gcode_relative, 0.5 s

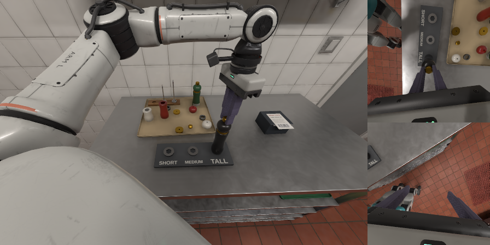R 396 -351 324, 0 0 -100, 0 -100 0, 128. L 493 119 217, 0 0 -100, 62 78 0, 24. Base. Head 36 43. Camera 137 48 504, 59 43 -68, 59 -81 0

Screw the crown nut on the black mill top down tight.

T2 G91 G1 X0.0 Y-0.8 Z0.0 A-0.2 B-0.1 C-56.8 S18.3
